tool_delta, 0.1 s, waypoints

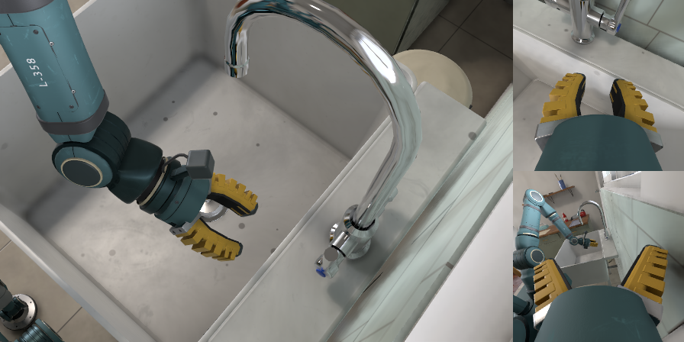R -320 318 -308, 65 7 76, 75 11 -65, 87. L -9 629 211, 80 53 -28, -33 0 -95, 38. Camera 975, 2 91 42, 100 -3 0

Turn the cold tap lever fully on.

R500500500 L531506503495499503499
